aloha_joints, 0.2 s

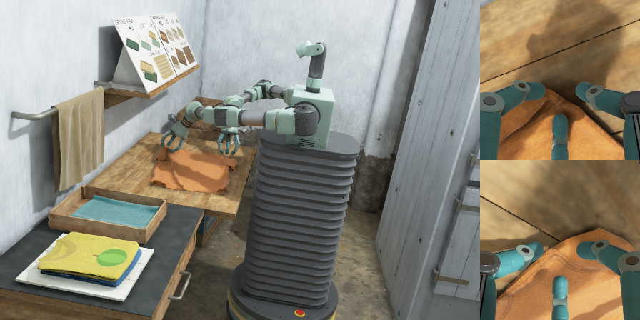R joints 81 58 -97 122 -110 74 120, 386 -195 837, -6 35 -93, -17 92 36, 42, tips 0 -29 147, 25 14 146, -25 15 146. L joints 80 -18 -97 38 -142 74 -36, 679 -141 836, 53 -2 -85, 12 -99 10, 38, tips 0 28 146, 24 -13 146, -23 -13 146. Torso joints 330. Base. Camera 106 1920 1593, 9 -93 -35, -98 -14 11
[1.392, -0.308, -1.697, 0.661, -2.485, 1.285, -0.631, 0.27, 0.000, 0.028, 0.146, 0.024, -0.013, 0.146, -0.023, -0.013, 0.146, 1.409, 1.014, -1.695, 2.127, -1.922, 1.298, 2.092, 0.29, 0.000, -0.029, 0.147, 0.025, 0.014, 0.146, -0.025, 0.015, 0.146, 0.330, 0.000, 0.000, 0.000]

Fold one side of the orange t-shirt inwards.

[1.396, -0.286, -1.681, 0.704, -2.485, 1.262, -0.615, 0.29, 0.000, 0.029, 0.146, 0.025, -0.014, 0.147, -0.024, -0.014, 0.146, 1.435, 1.013, -1.703, 2.135, -1.940, 1.334, 2.097, 0.30, 0.000, -0.029, 0.146, 0.025, 0.014, 0.146, -0.025, 0.015, 0.146, 0.330, 0.000, 0.000, 0.000]
